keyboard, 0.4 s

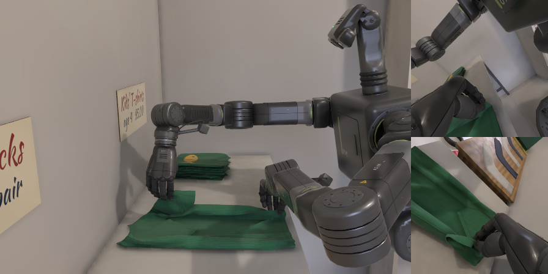R -111 375 1007, -5 95 30, -8 30 -95, 0, tips 15 40 124, 22 50 126, 5 49 126, -13 47 122, -28 49 109. L 197 420 1001, 3 94 35, -6 35 -94, 0, tips 15 -41 125, 21 -54 126, 5 -51 125, -12 -47 122, -28 -49 109. Base. Camera 459, -1 21 98, 100 3 0

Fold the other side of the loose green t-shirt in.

R> a2 f16 s32 i4 j1 L> a1 f3 s10 i5
